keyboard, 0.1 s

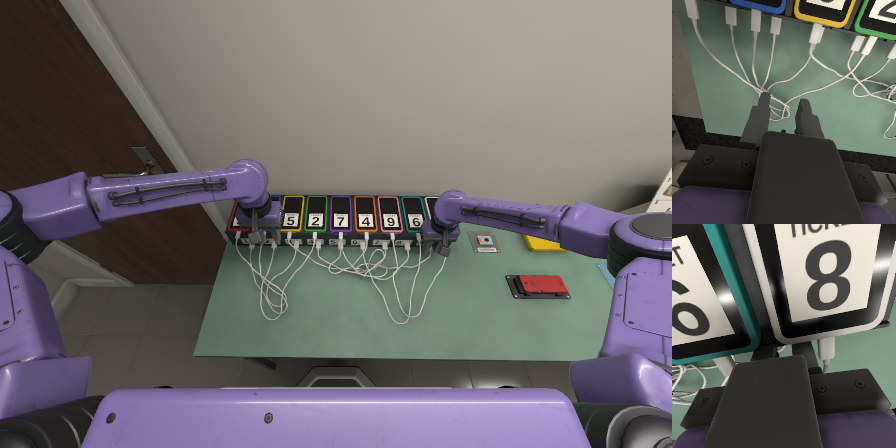R 302 704 399, 4 100 0, 100 -4 -2, 20. L -176 567 350, 0 100 -3, 100 0 -1, 32. Base. Head 0 55. Camera 1543, 0 82 57, 100 0 0

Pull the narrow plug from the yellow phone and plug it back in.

R> a1 r11 L> a23 r4 s6 z8
